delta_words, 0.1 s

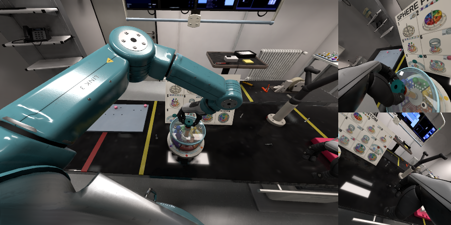R 442 361 128, -1 100 0, 39 0 92, 40, tips 15 19 125, 21 74 125, 4 75 125. L 90 395 331, 0 100 -1, 87 -1 -49, 32, tips 15 -23 124, 24 -70 125, 6 -70 125. Base. Head 23 45. Camera 562, 0 71 70, 100 0 0

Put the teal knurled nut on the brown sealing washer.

R right 0 close 1t500500500i500500500m500500500 L right 1 up 2 tipaway 0 close 15t500483496i498510498m501510497 E500500
